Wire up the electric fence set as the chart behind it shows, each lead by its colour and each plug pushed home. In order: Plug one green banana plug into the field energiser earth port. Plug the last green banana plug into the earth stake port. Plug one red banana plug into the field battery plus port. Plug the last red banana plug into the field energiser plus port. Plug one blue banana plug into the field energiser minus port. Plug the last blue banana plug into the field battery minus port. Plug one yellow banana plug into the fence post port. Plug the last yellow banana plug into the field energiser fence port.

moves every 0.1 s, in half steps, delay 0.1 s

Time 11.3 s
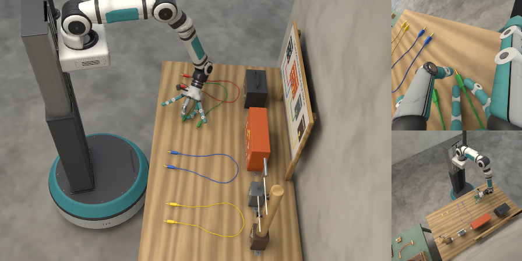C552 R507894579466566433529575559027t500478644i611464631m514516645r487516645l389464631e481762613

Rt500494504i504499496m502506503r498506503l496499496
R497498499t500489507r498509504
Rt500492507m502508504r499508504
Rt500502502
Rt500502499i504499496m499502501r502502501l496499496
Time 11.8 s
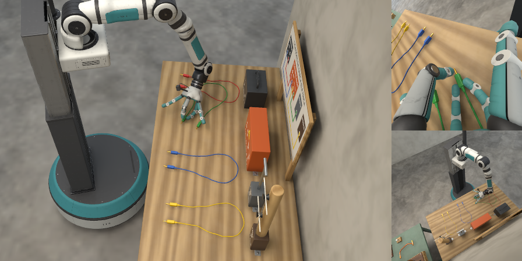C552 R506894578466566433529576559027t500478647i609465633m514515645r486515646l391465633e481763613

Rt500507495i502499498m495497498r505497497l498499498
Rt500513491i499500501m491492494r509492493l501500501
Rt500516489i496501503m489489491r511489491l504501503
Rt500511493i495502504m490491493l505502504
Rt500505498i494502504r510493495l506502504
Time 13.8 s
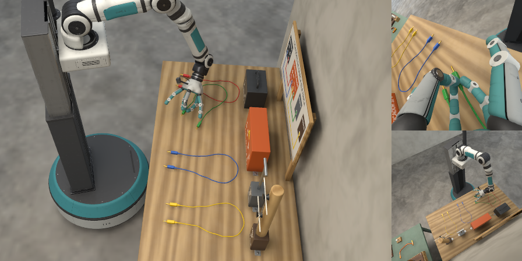C552 R506882579466566433529576559004t500496636i589471645m512506642r488506642l411471645e479751613

R499490498503498501500
R498480496507494501500i499500501
R502468488513488501500
R506462482519482503500
R509460475523478503500r510497495
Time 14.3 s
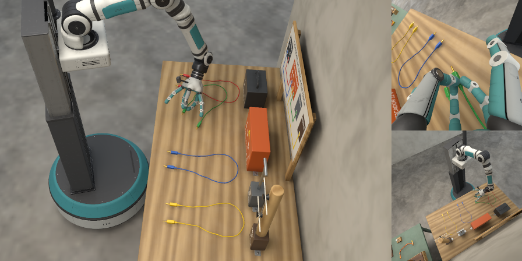C552 R507878577470570435524571566004t500496636i589471645m512506642r488506642l411471645e478746612

R513464469525476503500
R517468463526474500500
R518474460524474501500
R519478457523472499500
R521482457523472497500
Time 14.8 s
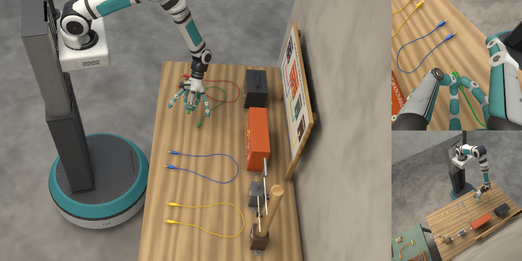C552 R512870569482583447505554584004t500496636i589471645m512506642r488506642l411471645e473730602

R521484457520470496500
R521488457517470495500
R520490455517470493500
R522492454514470492500
R522494454511468491500
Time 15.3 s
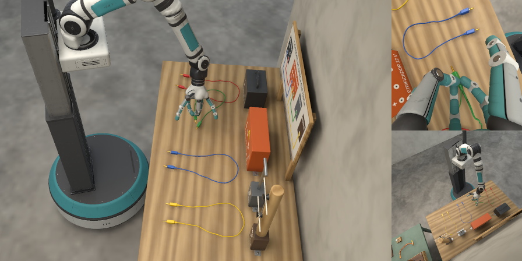C552 R519867557499592460481539590004t500496636i589471645m512506642r488506642l411471645e468722590

R524496453511468491500
R524498453510468492500
R524500453507466491500
R525502455504466488500
R527502454504468488500
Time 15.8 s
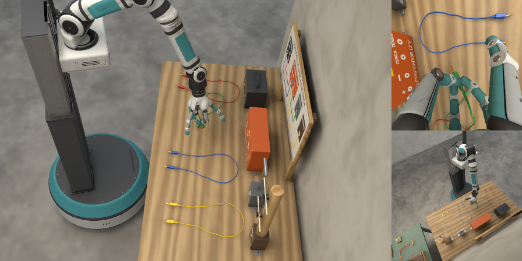C552 R527867545517594471457534583004t500496636i589471645m512506642r488506642l411471645e465721579

R527504456503466486500
R527506454500466485500
R525508457498466486500
R528508458496468486500
R530510457494468485500
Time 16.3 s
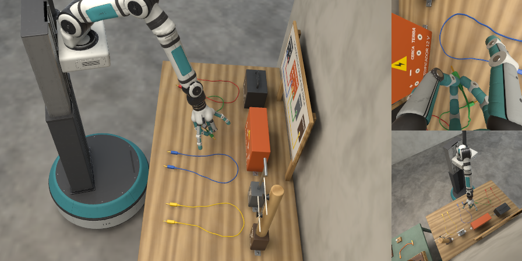C552 R535869533537591480437540566004t500496636i589471645m512506642r488506642l411471645e463725569

R533512458494468485500
R533512458491468484500
R533514460490468482500
R534516462488468481500
R535518464488470481500
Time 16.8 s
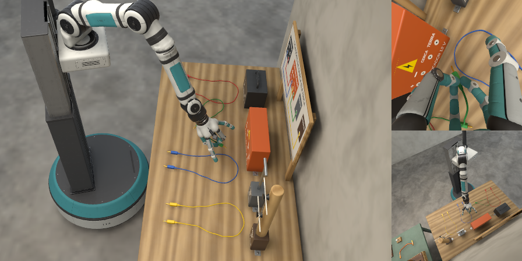C552 R545874523554583488427554542004t500496636i589471645m512506642r488506642l411471645e464734559

R536520468486472482500
R538522471485472480500
R540524477485472480500
R540526481483476481500
R536522487487482484500
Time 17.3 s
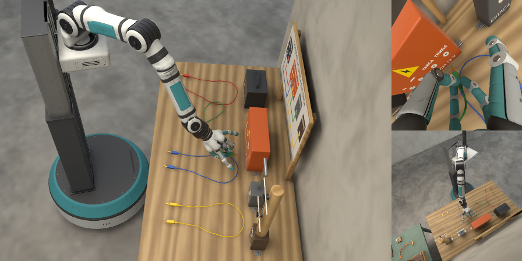C552 R557880515570572495430570514004t500496636i589471645m512506642r488506642l411471645e465749551

R529518492490486487500
R518510497492490492500
R506504500
R503498501499500498500
Rr511497495
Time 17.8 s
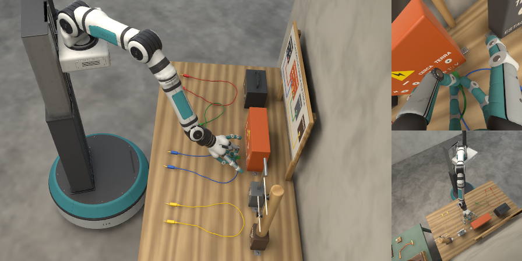C552 R563884513575566497434575502004t500496636i589471645m512506642r488506642l411471645e466760549

hold
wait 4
R497496503
R495496504
hold
hold
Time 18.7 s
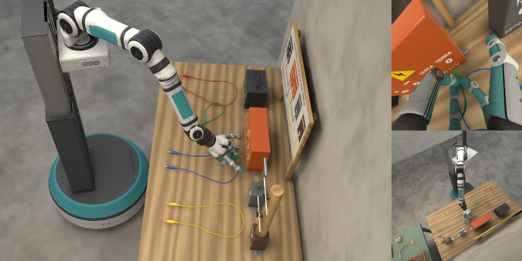C552 R563884514576565497435576502004t500496636i589471645m512506642r488506642l411471645e466760549

hold
R503496501501498502500
R505496502500498504500
R510496502500498506500
R514494503501496508500
R513494501501496508500
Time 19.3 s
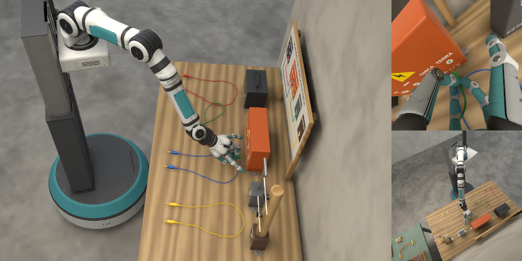C552 R564883514574568498433574502004t500496636i589471645m512506642r488506642l411471645e467760550

R513496501500498504500
R512496502499500503500
R512496502
R511496500500504500500
R509498501500506500500r510497495
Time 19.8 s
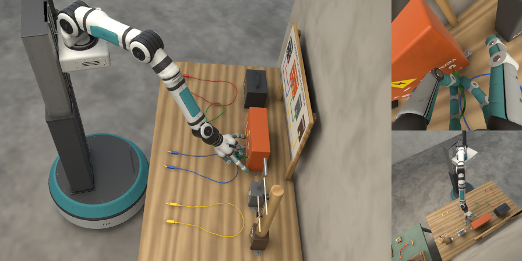C552 R568883514571571499429571501004t500496636i589471645m512506642r488505642l411471645e468762551

R507496501
hold
Rt500499501
hold
R503498501
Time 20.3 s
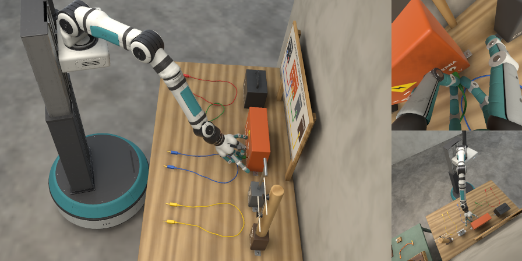C552 R570883514570571497429570503004t500496636i589471645m512506642r488506642l411471645e468762552

hold
Rt500501500
hold
hold
R496494502500500496500
R493494503500500494500t500500499m494498497r506497497
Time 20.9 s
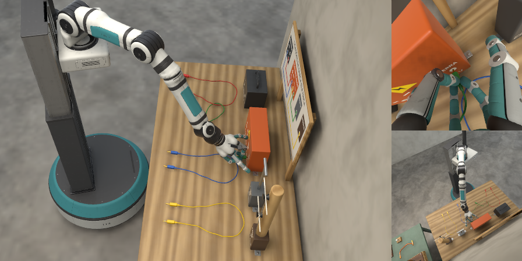C552 R570883514571571498429571503004t500496637i589471645m512506642r488506642l411472645e468763552

R488492503499502492500t500500499m498499499r502500499
R483490501500502489500t500499500m500501500r500501500
R478492500500500489500m500501500
R481496501500500494500t500486511i524492484m499511505r501511505l476492484
R488498503t500487509m498509504r502509504l477492485
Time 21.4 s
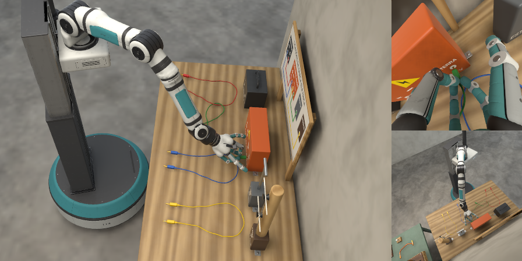C552 R567882514576565497435576503006t500495637i589471645m512507642r487506642l410471645e467761550

R491500504t500495504i515495490m496502501r504503501l485495490
Rt500496502i507498494m499501501r501501501l493498494
hold
hold
Rt500502501m499499501r501499501
